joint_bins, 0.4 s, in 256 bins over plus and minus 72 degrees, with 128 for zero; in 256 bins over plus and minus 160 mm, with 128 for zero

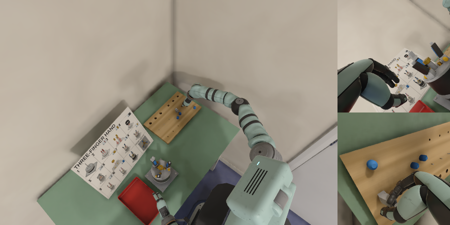R joints 56 64 -66 50 110 -53 -93, 577 -540 854, 43 -58 -70, 12 80 -59, 14, tips 13 20 104, 17 33 93, 5 59 105. L joints 44 61 -85 140 -21 -77 119, 376 96 956, 62 -32 -71, -64 32 -70, 24, tips 13 -21 104, 18 -58 105, 4 -58 105. Torso joints 284. Base. Camera 196 250 2086, 30 -44 -85, -84 -54 -1

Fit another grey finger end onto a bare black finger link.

129 129 128 129 128 127 129 136 128 128 128 131 144 126 128 128 128 128 128 128 128 128 128 128 76 128 128 128 128 128 128 128 128 128 128 128 128 128
